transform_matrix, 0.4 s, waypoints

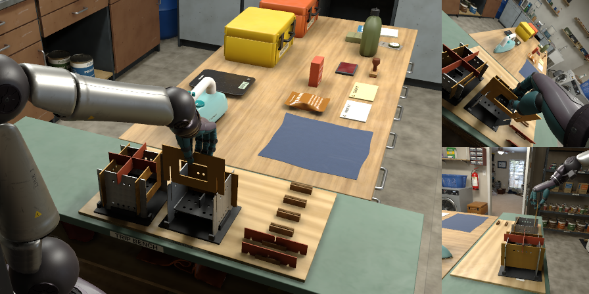R 480 -38 224, 10 0 -99, 96 26 10, 0, tips 16 40 124, 23 52 126, 5 51 123, -12 48 122, -27 49 109. Base. Camera -379 -576 886, 75 40 -53, 49 -87 2
matrix: -0.263 0.959 0.103 0.480 0.964 0.265 -0.003 -0.038 -0.030 0.099 -0.995 0.224; gripper: 0.000; thumb: 0.016 0.040 0.124; index: 0.023 0.052 0.126; middle: 0.005 0.051 0.123; ring: -0.012 0.048 0.122; little: -0.027 0.049 0.109
base: 0.000 0.000 0.000

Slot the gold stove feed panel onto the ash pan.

matrix: -0.260 0.960 0.103 0.480 0.965 0.262 -0.003 -0.039 -0.030 0.098 -0.995 0.211; thumb: 0.016 0.058 0.117; index: 0.020 0.039 0.120; middle: 0.005 0.048 0.122; ring: -0.011 0.045 0.120; little: -0.027 0.050 0.109
